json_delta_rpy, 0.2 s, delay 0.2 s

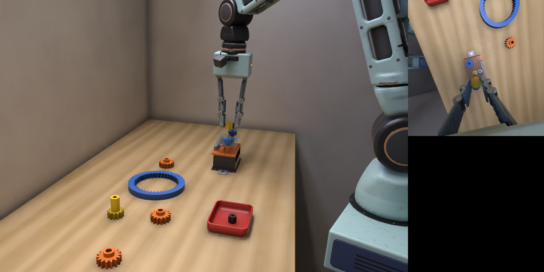R 462 -84 129, 0 0 -100, 93 38 0, 27. Base. Camera -37 765 397, 54 -78 -31, -82 -58 3

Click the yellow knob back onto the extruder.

{"arm": {"position": {"x": -0.8, "y": 1.4, "z": -3.7}, "grip": 0.01}}
